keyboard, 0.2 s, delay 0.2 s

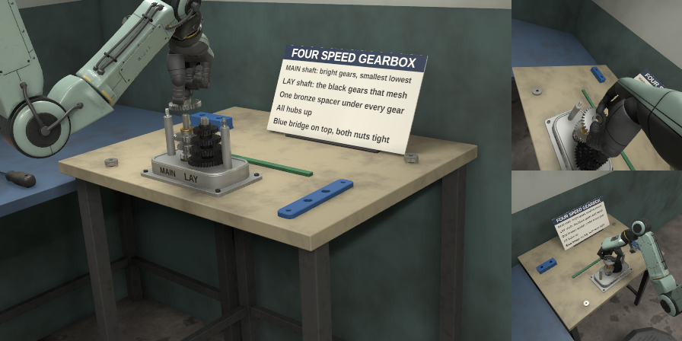R -169 337 1462, -10 99 2, 16 -1 99, 10, tips 22 35 129, 24 74 131, 8 55 75, -13 52 67. Base. Camera 494, -2 32 95, 100 6 0

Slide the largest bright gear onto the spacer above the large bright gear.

> x10
